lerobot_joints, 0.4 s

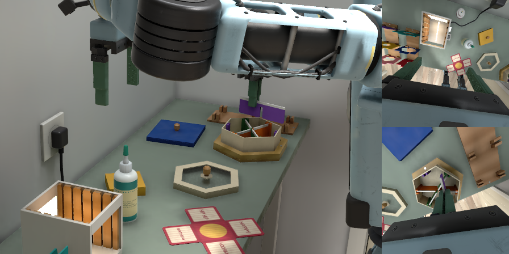R joints 23 58 -20 110 61 -99 44, 360 -409 117, -1 0 -100, -27 -96 0, 3. L joints 103 42 -86 99 96 -97 58, 455 213 324, 0 0 -100, 0 -100 0, 110. Torso joints 520. Base. Camera 12 1142 661, 30 -88 -37, -94 -33 4
{"right_j1.pos": 22.8, "right_j2.pos": 58.1, "right_j3.pos": -20.1, "right_j4.pos": 110.2, "right_j5.pos": 60.9, "right_j6.pos": -99.4, "right_j7.pos": 43.9, "right_grip.pos": 2, "left_j1.pos": 102.8, "left_j2.pos": 42.3, "left_j3.pos": -86.1, "left_j4.pos": 99.2, "left_j5.pos": 95.8, "left_j6.pos": -97.2, "left_j7.pos": 57.5, "left_grip.pos": 100, "t1.pos": 519.9, "forward.pos": 0.0, "left.pos": 0.0, "turn_left.pos": 0.0}

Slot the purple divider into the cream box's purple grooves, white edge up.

{"right_j1.pos": 28.7, "right_j2.pos": 54.2, "right_j3.pos": -26.2, "right_j4.pos": 109.9, "right_j5.pos": 59.1, "right_j6.pos": -101.1, "right_j7.pos": 33.1, "right_grip.pos": 0, "left_j1.pos": 102.8, "left_j2.pos": 42.3, "left_j3.pos": -86.1, "left_j4.pos": 99.2, "left_j5.pos": 95.8, "left_j6.pos": -97.2, "left_j7.pos": 57.5, "left_grip.pos": 100, "t1.pos": 519.9, "forward.pos": 0.0, "left.pos": 0.1, "turn_left.pos": 0.0}
